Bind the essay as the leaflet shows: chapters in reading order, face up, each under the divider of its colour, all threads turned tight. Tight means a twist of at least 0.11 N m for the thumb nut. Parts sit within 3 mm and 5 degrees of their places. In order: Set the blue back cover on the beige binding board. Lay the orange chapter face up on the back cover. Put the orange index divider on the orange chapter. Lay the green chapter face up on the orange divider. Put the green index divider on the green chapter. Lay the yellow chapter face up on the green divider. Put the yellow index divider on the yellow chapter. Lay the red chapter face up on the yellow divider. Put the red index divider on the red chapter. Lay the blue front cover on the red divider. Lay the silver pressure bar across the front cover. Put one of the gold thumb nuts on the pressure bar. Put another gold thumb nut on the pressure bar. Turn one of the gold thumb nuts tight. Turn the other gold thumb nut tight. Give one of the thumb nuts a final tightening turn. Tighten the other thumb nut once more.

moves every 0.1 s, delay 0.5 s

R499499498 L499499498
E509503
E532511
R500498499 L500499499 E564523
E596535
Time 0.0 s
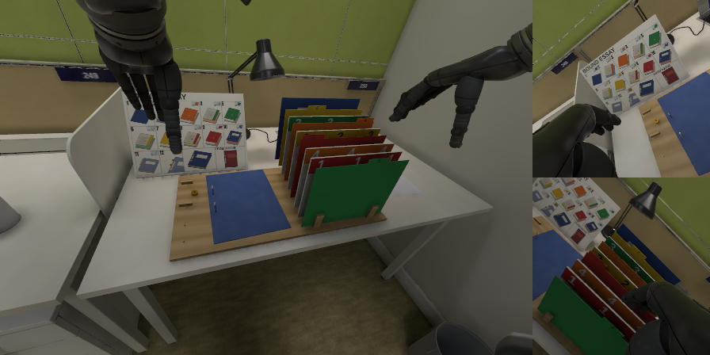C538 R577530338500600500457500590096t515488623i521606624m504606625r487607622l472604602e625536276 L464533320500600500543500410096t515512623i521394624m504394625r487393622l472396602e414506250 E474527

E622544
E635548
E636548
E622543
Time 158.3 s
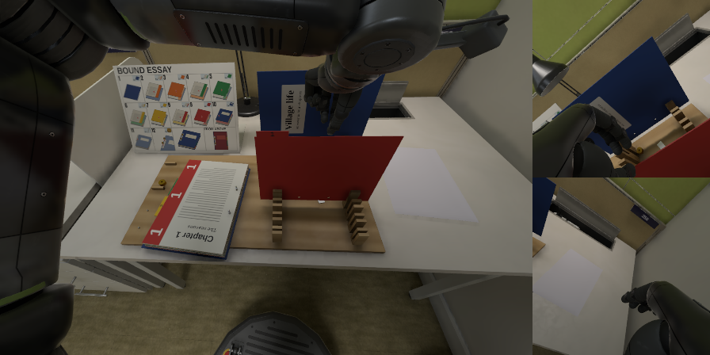C550 R631527274500600500521500598096t515488623i521606624m504606625r487607622l472604602e628528190 L527553330500599510497510401017t515469624i523437625m506437625r490460566l478461560e446503302 E513540

L499503499
L499507499500501500500t500499500i500501500m500501500
L499511498t501497500i500502500l501500499
L499513498t500499500l501500500
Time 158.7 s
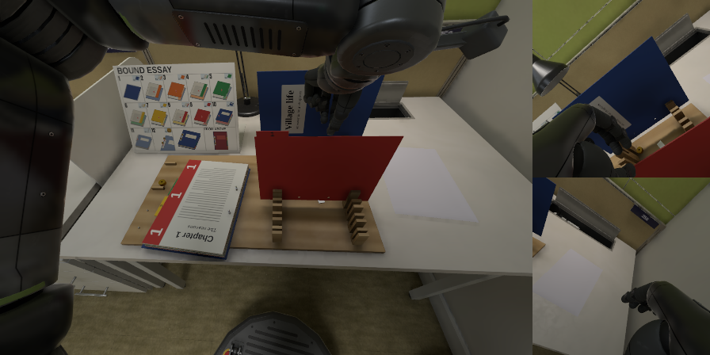C550 R631527274500600500521500598096t515488623i521606624m504606625r487607622l472604602e628528190 L527553329500599510497510401017t515469624i523437625m506437625r490460566l478461560e446503302 E513540

L499514498t500497500m500501500
L499513498t501493498i500504499m500503499r500499498l500499498
L498511497t500497500i500503500m500504500r500500501l500499500
L498509496t500497499i500502499m500502499r499500500
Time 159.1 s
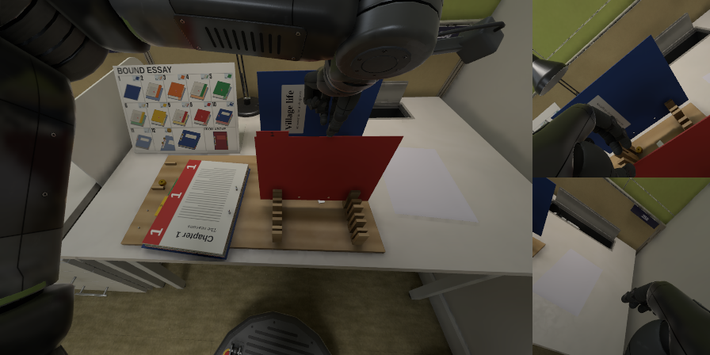C550 R631527274500600500521500598096t515488623i521606624m504606625r487607622l472604602e628528190 L527555329500599510496510401016t515469624i523437625m506438625r490460566l478461560e446504303 E513540

L498505497t499503501i500500501m500500501r500500501l500500501
Lt500499500i500501500m500501500
Lt501492498i499504499m500504499r500499498l500500498
Lt500498501i500503500m500503501r500500501l500501500
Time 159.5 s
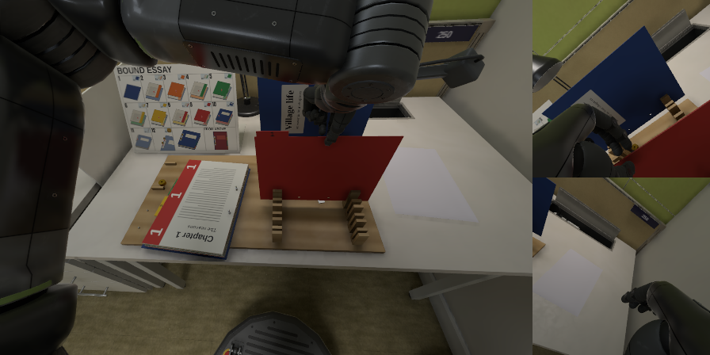C550 R631527274500600500521500598096t515488623i521606624m504606625r487607622l472604602e628528190 L527562328500599510496510401007t516463623i524441625m506441624r490460565l479460559e446506305 E513540

Lt500499501i500503500m500503501r500500501
Lt499505502i501503501m500503501
Li500504500m500505500
Lt500499500i500502500m500501500
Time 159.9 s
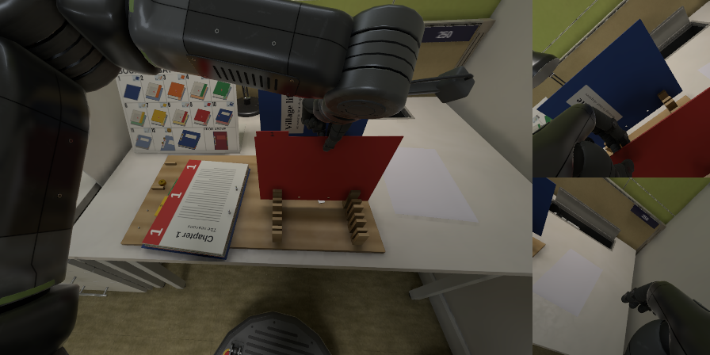C550 R631527274500600500521500598096t515488623i521606624m504606625r487607622l472604602e628528190 L526563328500599510496510401006t515463624i523442625m506442625r490460566l479460559e446507305 E513540

Lt501489497i499504498m500504498r500500499l500499499
Lt502481494i498506497m499507496r500500497l501500497
Lt502479492i498509496m499509495l501499497
Lt502481492r500500497
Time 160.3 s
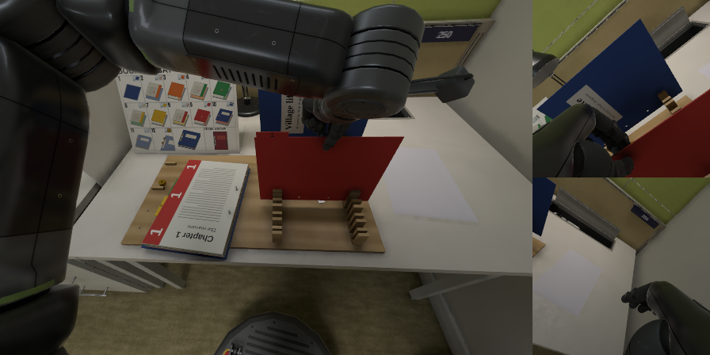C550 R631527274500600500521500598096t515488623i521606624m504606625r487607622l472604602e628528190 L526563328500599510496510401001t515463625i524447626m506447626r490460566l478461559e446507305 E513540

Li498510496m499510495r500500497l501499498
Lt502482493l500500498
Lr500500497l500500498
hold
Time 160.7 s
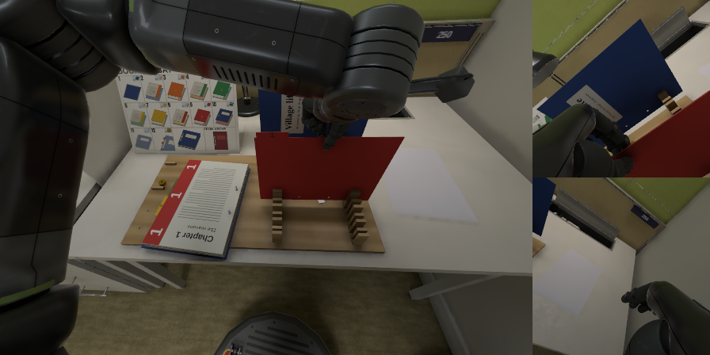C550 R631527274500600500521500598096t515488623i521606624m504606625r487607622l472604602e628528190 L526563328500599510496510401000t515459624i523447625m506447625r490460564l479461558e446507305 E513540

L499496499r500500497l500499498
L496487500497500500500
L492476501493500500500e491493496
L482469502492500500500r499499498l500499498e482491494
L471467503493500500500e473492494
L456472504e459496494
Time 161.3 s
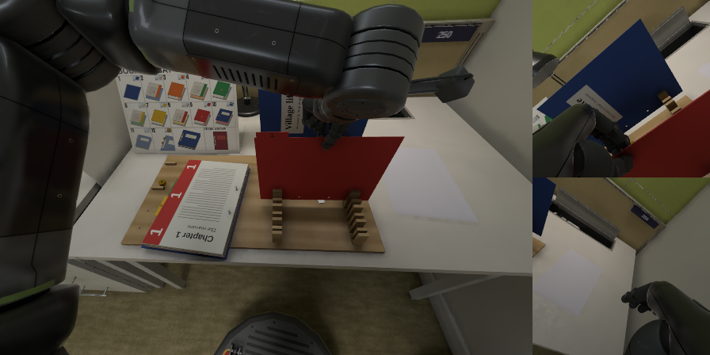C550 R631527274500600500521500598096t515488623i521606624m504606625r487607622l472604602e628528190 L526563328500599510496510401000t515459624i524448625m506448625r491460560l479460554e446507305 E513540

L443480504498500500500r500498499e446501492
L433490503e440507489
L428495503e435513485
L427496503e435518480
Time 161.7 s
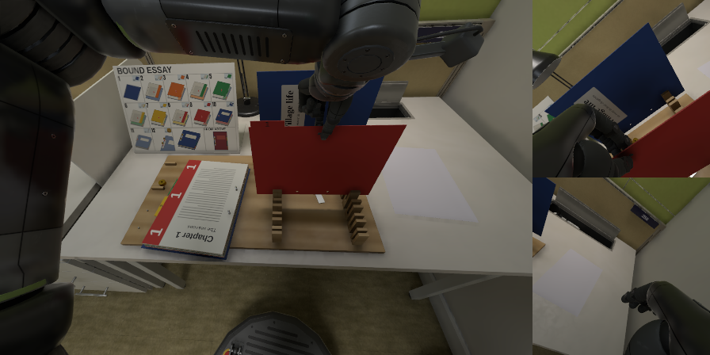C550 R631527274500600500521500598096t515488623i521606624m504606625r487607622l472604602e628527190 L521553328500600501496501400000t515460624i524448625m506448625r490459557l478459552e438503303 E513540

L427497503e438523476
L427498503e441527472
L430497503500499500500e447528469
L437498503498496499500e459528473
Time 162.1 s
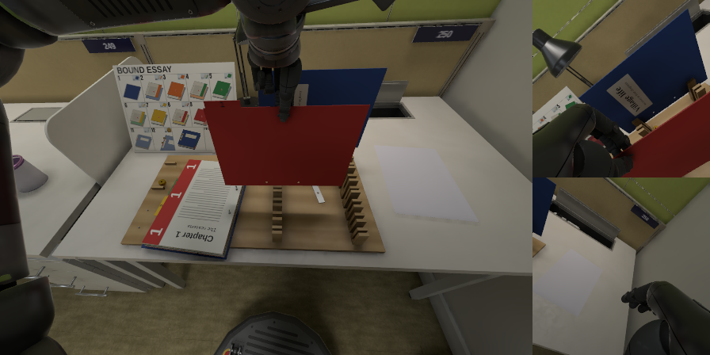C550 R631527274500600500521500598096t515488623i521606624m504606625r487607622l472604602e628528190 L493546330500600498496498400000t515460624i524448625m506448625r490457556l478458551e412507298 E513540

L446500503495493497500e470522476
L462502503492488494500
L476503502489483492500
L484505502487479491500
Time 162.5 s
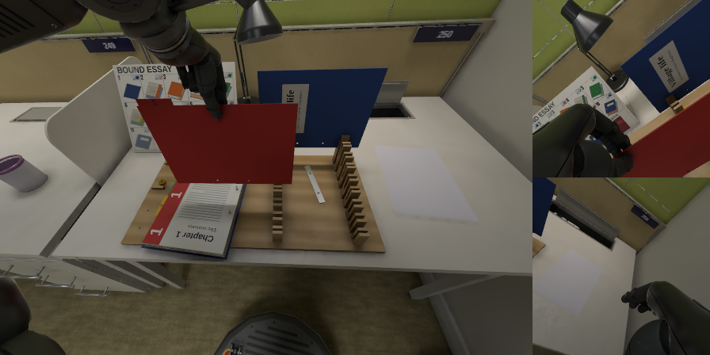C550 R631527274500600500521500598096t515488623i521606624m504606625r487607622l472604602e628528190 L466545331501600498496498400000t515460624i524448625m506448625r490457556l478458551e387518286 E513540

L487506502487477490500
L488506501486477489500
L488506500486478488500
L488507500486478489500
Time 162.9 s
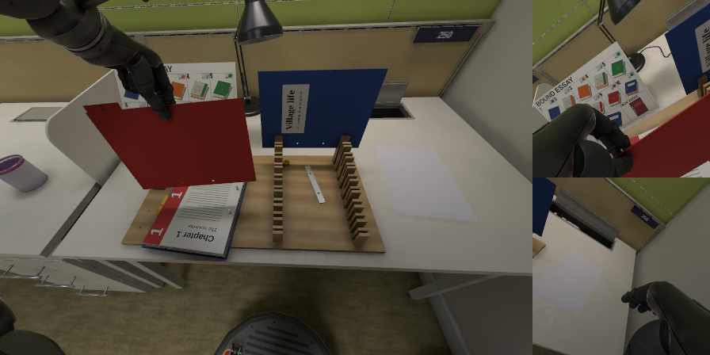C550 R631527274500600500521500598096t515488623i521606624m504606625r487607622l472604602e629528190 L445546332511599488512487402000t515460624i524448625m506448625r490457556l478458551e378525279 E513540

L488507500486477489500
L489506499486477489500
L489506499487478489500
L488507499487478489500
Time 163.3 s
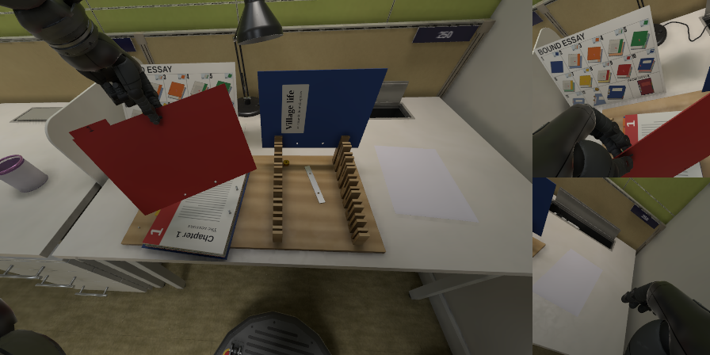C550 R631527274500600500521500598096t515488623i521606624m504606625r487607622l472604602e628528190 L441549332530593477537467413000t515460624i524448625m506448625r490457556l478458551e377528278 E513540

L488507498486478489500e493507491
L488507498486478489500e492507489
L489508498487478489500
L490513498488481488500
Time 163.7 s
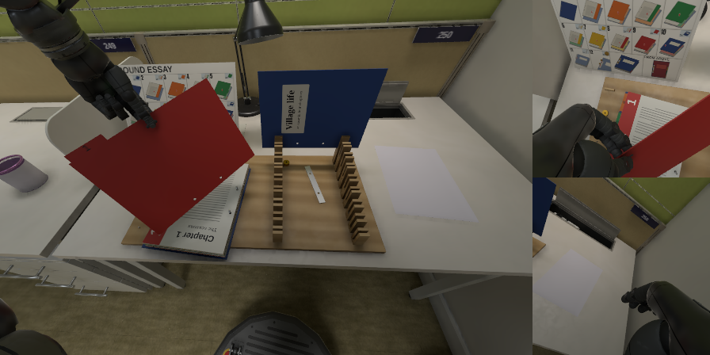C550 R631527274500600500521500598096t515488623i521606624m504606625r487607622l472604602e628528190 L437552332556579474556441442000t515460624i524448625m506448625r490457556l478458551e375531277 E513540

L491520499489485487500
L492529500492491486500
L493538500495496485500
L494543500497499484500t501480492m500508496
